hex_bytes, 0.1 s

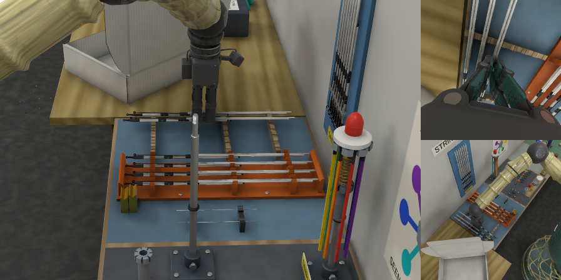R 7 767 1297, 0 100 0, 5 0 -100, 7. Camera 820, 2 54 84, 100 -3 0

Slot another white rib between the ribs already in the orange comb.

80A8D07B0800800800FFF
